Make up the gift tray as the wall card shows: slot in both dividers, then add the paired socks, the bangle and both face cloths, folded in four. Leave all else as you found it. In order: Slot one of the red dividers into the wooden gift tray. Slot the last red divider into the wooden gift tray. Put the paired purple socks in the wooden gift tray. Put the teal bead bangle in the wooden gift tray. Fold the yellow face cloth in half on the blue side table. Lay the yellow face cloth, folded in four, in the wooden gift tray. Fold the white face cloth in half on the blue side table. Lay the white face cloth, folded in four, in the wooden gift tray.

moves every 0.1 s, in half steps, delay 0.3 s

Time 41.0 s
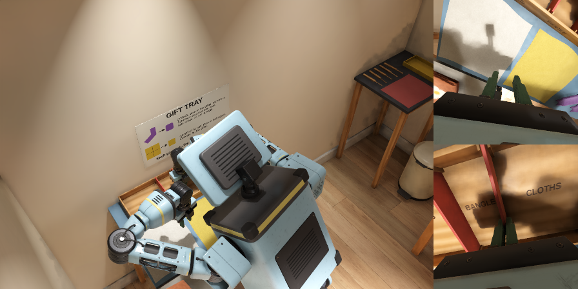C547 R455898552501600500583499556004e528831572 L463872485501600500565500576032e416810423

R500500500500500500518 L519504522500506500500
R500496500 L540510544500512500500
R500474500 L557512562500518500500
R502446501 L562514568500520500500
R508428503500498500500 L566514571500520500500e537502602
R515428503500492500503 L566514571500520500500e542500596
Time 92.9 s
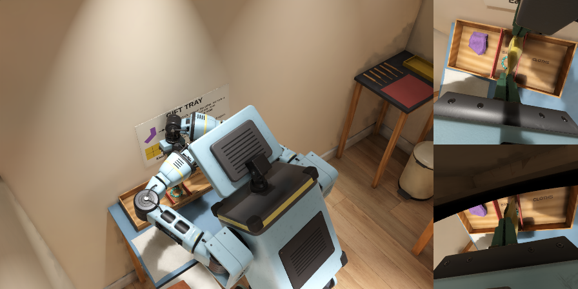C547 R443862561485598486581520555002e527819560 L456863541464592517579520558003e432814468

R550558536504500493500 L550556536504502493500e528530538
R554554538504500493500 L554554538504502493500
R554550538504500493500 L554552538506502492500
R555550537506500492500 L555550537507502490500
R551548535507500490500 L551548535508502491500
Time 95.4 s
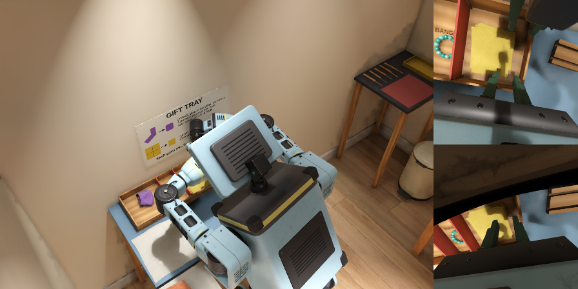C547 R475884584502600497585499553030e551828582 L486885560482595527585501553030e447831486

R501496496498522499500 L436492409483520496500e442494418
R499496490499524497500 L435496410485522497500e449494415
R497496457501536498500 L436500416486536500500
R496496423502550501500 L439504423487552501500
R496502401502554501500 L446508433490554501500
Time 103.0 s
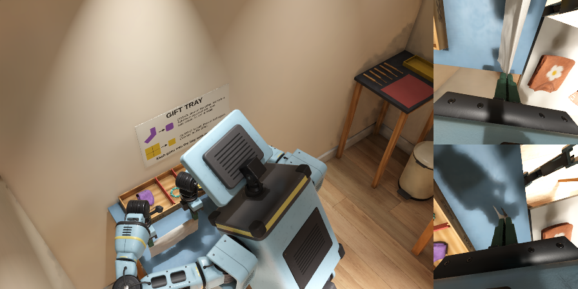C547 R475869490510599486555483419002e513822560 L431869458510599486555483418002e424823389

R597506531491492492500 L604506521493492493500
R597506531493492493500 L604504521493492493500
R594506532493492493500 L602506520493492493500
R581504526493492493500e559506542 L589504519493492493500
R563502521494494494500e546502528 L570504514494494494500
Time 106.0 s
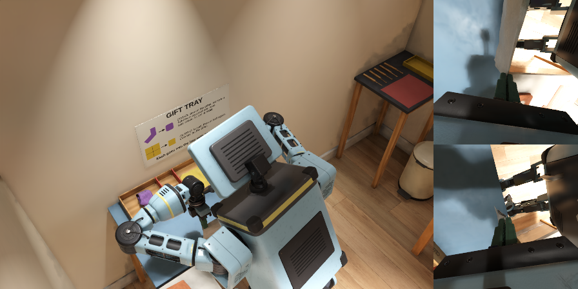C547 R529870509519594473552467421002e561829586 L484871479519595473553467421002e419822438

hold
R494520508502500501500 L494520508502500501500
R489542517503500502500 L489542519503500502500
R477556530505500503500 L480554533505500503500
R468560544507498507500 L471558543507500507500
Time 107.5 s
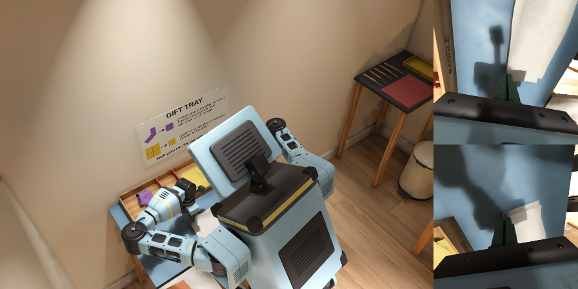C547 R511899535506599491555489417002e567840588 L466899505506599491555489417002e421835445

R484498523 L483498525505500503500
R485494522503500502500 L484492523
R490494515 L490494515503498499500
hold
L500500500502500501500
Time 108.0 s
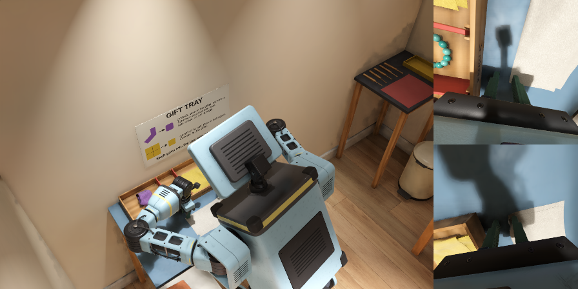C547 R504903546501600500556499417027e567840587 L459903516500600499555499417028e422836449

R500500500
hold
R500496500 L500496500
R503472502 L498474496
R506448502499498502505 L497450493500498500504
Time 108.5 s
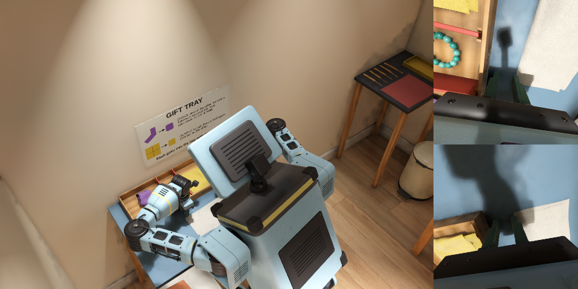C547 R502902548500600500556500417027e567840588 L458903518500600500556500417028e423836449

R506446499494482501500 L504448483502482501500
R503462492491464499500 L518460473503462499500
R501478491487448498500 L527476463506448499500e492488476
R501490491484440499500 L532486459507440500500e494494477
R501494491484438499500 L535492459507438500500e494500477
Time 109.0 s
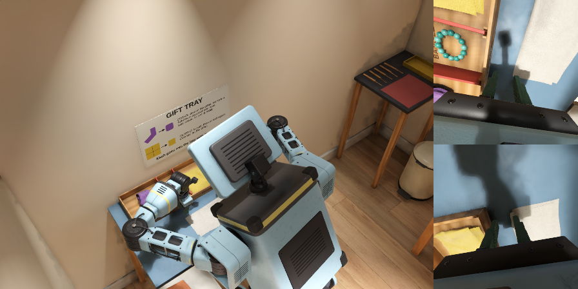C547 R503894548499600499560499420032e569836589 L458895516499600501560501420032e422833447

R501494491484438499505 L536494461506438499505e495502482
R500496493484438499500 L536496464506438499500e497502491
R502498494483438500500 L536496469507436500503
R502498494483438500500 L536494476507436500500
R498496492483438500503 L540494484507436497500
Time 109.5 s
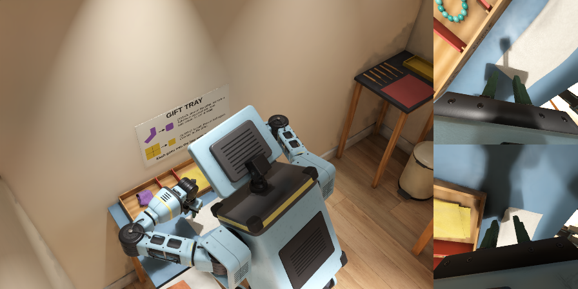C547 R503890545505599486592490463037e569835589 L466890506498600506592505462036e420831441

R482496481486438503500 L555498494505438496500
R460494466490442508500e442498478 L569500501505442496500
R436496452492454509500e423496468 L572500515504452498500
R420500446494464508500 L568500529502462497500
R423502450494468508500 L563502535503468495500
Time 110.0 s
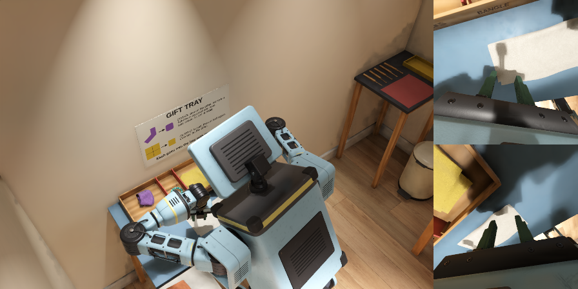C547 R502889543515596476597490521040e564838587 L478889500494599510598504520039e421834445

R435502461494472508500 L556502535503470495500e537506563
R464502478497484505500 L533502522501482498500
L512500508
R500500500
hold
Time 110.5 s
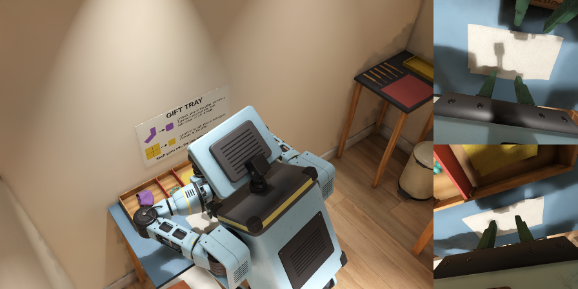C547 R484889530517595475584499554040e544838577 L496889507493599510584500554039e430837465

hold
hold
R504514493500498500500 L505516496500496500500
R511532488500496500500 L511534491500492500500
R512546486500494500500 L512550489500492500500
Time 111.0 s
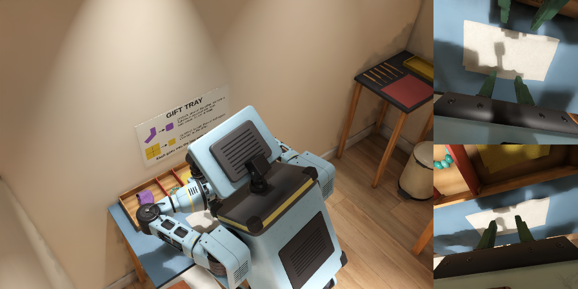C547 R482889529516596475583500556040e543838576 L497889508493599510583500556039e432837467

R511552488502494501500 L511556491501494498500
R507548490 L509550494501496498500
R503538495 L504538498
R500520500 L501520498
L500506500
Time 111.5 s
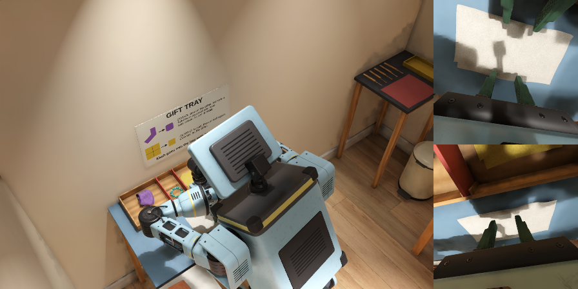C547 R484898527517596476581500559040e543843575 L499899506493599510580500560039e433843467

R500500500 L500500500
hold
hold
R500502500 L500504500
R501506498 L500506500
R502508497 L500506500
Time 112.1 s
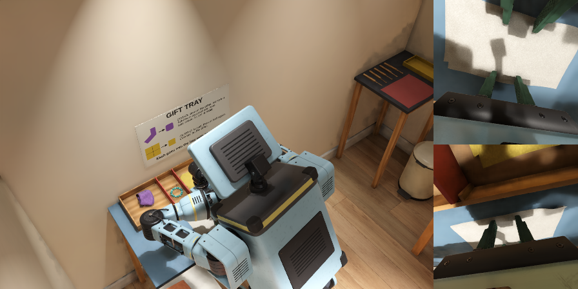C547 R485903526517596477581500559040e543846574 L500904505493599510580500561039e434847467

R502508497498500499490 L500508500500500500490
hold
R501508498500500500490 L500506500498500499490
R500508500500500500490 L500506500498500499490
R501508498500500500490 L500506500500500500490
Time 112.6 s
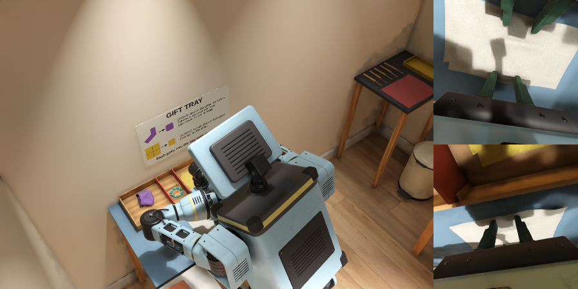C547 R485904526517596476581500559031e543846574 L500904505492599510580500561030e434847467

R500508500500500500490 L500506500500500500490
R500508500500500500491 L498506499500500500492
R500506500500500500494 L498506499500500500495
R500506500500500500495 L498508499500500500495
hold
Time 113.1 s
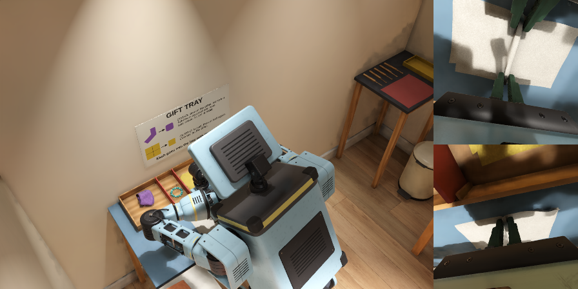C547 R485904526517596477581500559010e543846574 L500904505493599510580500561009e434847467

hold
R501482498498500499500 L500482500
R503456499 L499456502
R500426500500498500500 L498426503
R502408501500498500500 L497406505
R497398505502500504500 L494398508502500504500e497434512
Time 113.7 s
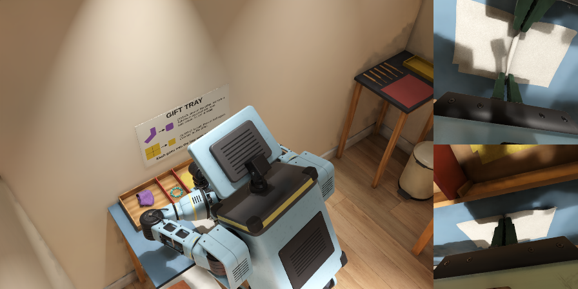C547 R485901525517596476581500559003e543846574 L500902505493599510580500561008e433846467

R492400512506500506500 L489398512506500506500e498428511
R485402519508500506500 L482402519508500506500e496414499
R475408527508500506500 L475408527508500506500e494410491
R454426539505502511500 L456426540506502509500e494426484
R437450551503502514500 L435448553503502514500
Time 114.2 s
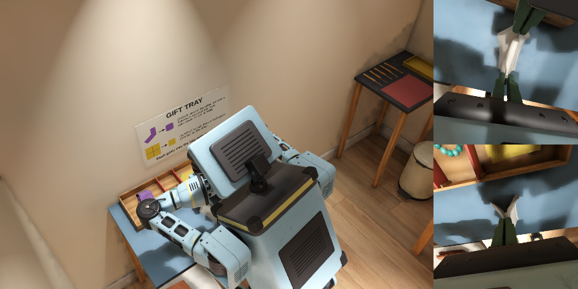C547 R484876527514597479580501560003e543833576 L498876508490599513580500560007e433832469

R422470563503504517500 L422470563503502517500
R418494565502504516500 L417492562500502517500
R415500566502504516500 L415498566500502517500
R417502567502504516500 L415500566500500517500
R415502566503504517500 L415500566503502517500e503494502
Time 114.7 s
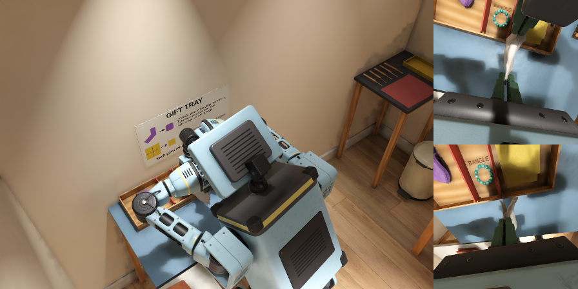C547 R469861540503598483581508558003e539822574 L483861521480597517580506559007e431816466

R416502564503504517500 L416500564503502517500e505490503
R429502556503504514500 L430500554502502516500
R444504544502504511500 L445502543501502513500
R469502525 L469500525
hold
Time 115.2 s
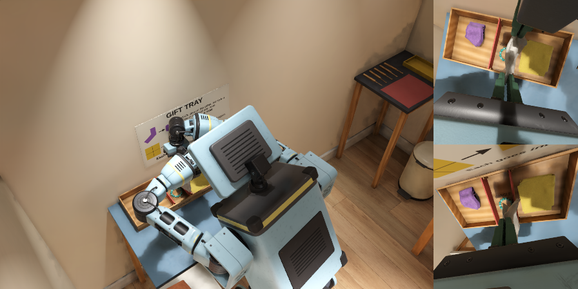C547 R447861558489598484581518555003e530821565 L460861538467593518579517558007e431814466

hold
R500502500502500501500
R499502502
hold
hold
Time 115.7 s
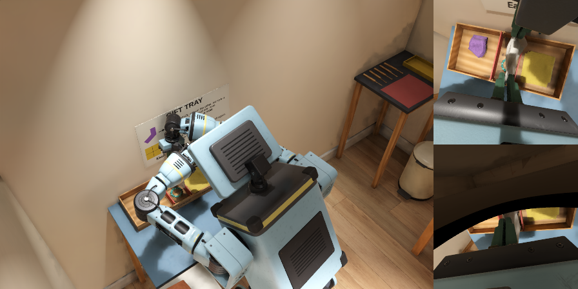C547 R442861562485598485581521554003e525820559 L455861542463591519579521558007e432814467

hold
hold
hold
hold
R507520504 L508520506
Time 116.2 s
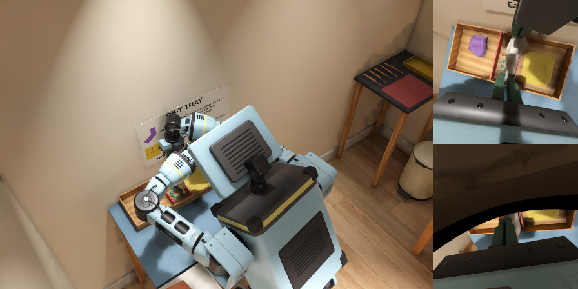C547 R442861562485598485581521554003e525820559 L455861542463591519579520558007e432814467

R515540510 L517542511
R527556521 L527558521
R537558527501500498500 L535560526502500497500
R546558531502500497500 L546558531503500495500e526528537
R551554535503500495500 L553552536504502493500
R555550537504500493500 L555550537504502493500
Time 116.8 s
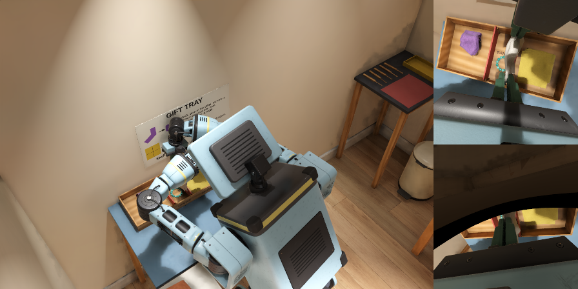C547 R446870565485598486581520554003e529824564 L459870545463591518579520558007e434819471

R552550537506500492500 L552550537506502492500
R550550536507500490500 L551550535507502490500
R550548533507500490500 L550548533507502490500
R543548529505500489500 L543548529507502490500
R537548525504500491500 L537548525507504493500e520526516
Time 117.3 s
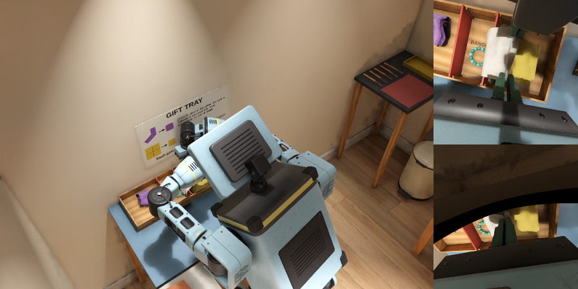C547 R460884574491599490582513555003e541832575 L473885555469592522581513558007e442827480

R529546522506500492500 L530546520506502494500
R527542518504498493514 L527542518504502493514
R522528515503498495500 L523530516504502493509
R520514513502500497515 L520512513503502495507
R518498512 L518498512
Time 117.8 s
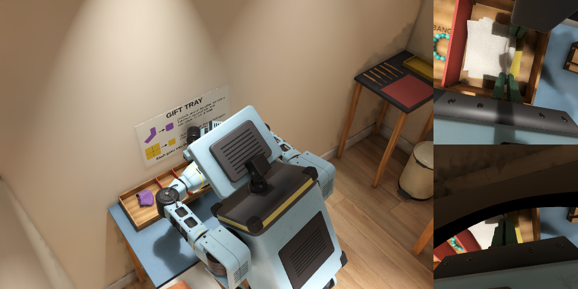C547 R470897581500600495583503556003e547837578 L484897561476593528582504557009e448836485

R517492511501500498500 L515492510
R508492506 L510492507
hold
hold
hold
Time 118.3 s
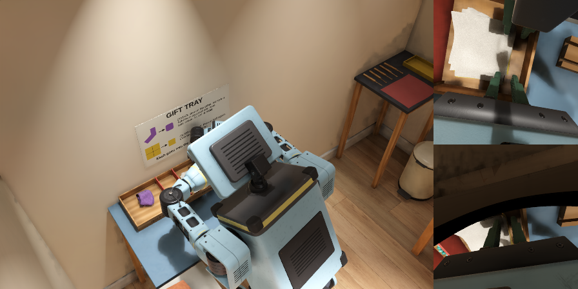C547 R475899585502600496583500556023e550838580 L489899565479593530583501556024e452839487

hold
hold
R502470501 L498472499
R502440501500500500503 L498442496500500500505
R504424501502500501500 L490424479498500499500e477456487
R511428498502500501507 L480428458495500497500e461456472
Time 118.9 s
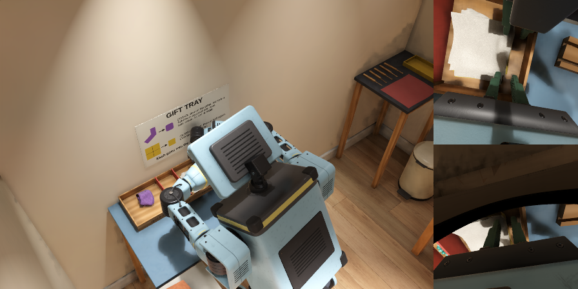C547 R475898584502600496583500556023e550838581 L489898565479593530583501556024e452839488

R514438497 L468438437493500496500e449464458
R514456497500500500505 L459456417490500493508e438478442
R514464497501500498500 L455464409490500493500e438482434
R516462498502500501505 L453464408490500493505
R518466498502500501500 L454466407488500492500
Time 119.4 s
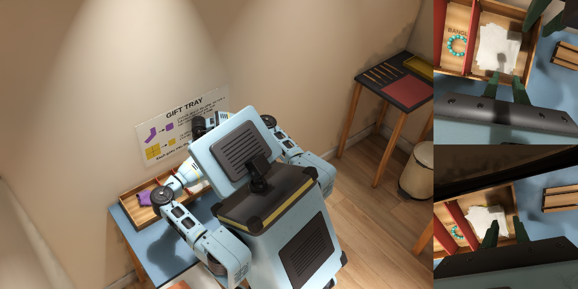C547 R478880584501600497583501556036e553830583 L483881554482595527583500556035e444829482

R517466500502500501506 L454466407488500492505
R516466498e516476506 L454466407487500494500
R517466497500500500503 L455468409487498494504
R516468498 L459470417490498493500
R514476497 L466476432492500494500
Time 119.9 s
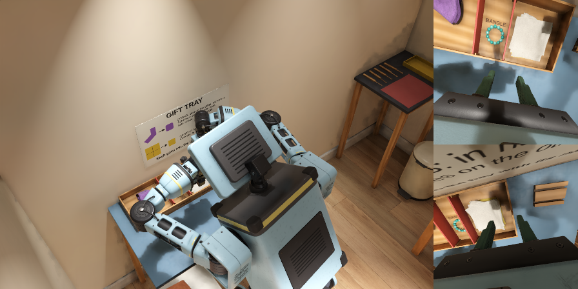C547 R482871584500600499583500556047e558825585 L471871530488598518583500556047e428825463

R507484497502500501500 L481486461
L493496486
hold
hold
hold
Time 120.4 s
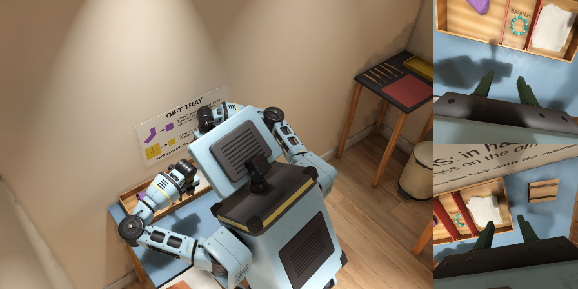C547 R485864583500600500583500556050e561821586 L463865513492599512583500556051e421823445

hold
hold
hold
hold
hold
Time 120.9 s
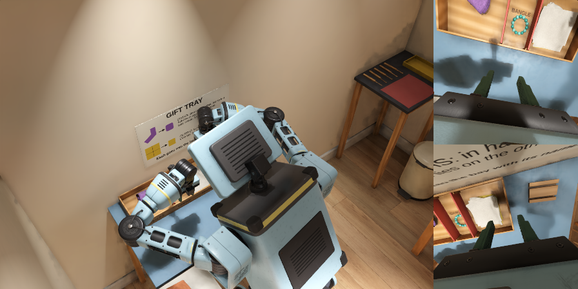C547 R485864583500600500583500556050e561821586 L462865513492599512583500556051e421823445

hold
hold
hold
hold
hold
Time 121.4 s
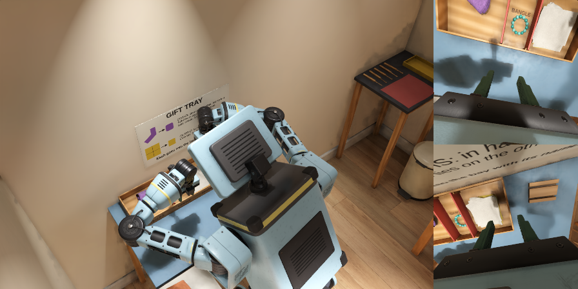C547 R485864583500600500583500556050e561821586 L462865513492599512583500556051e421823445

done
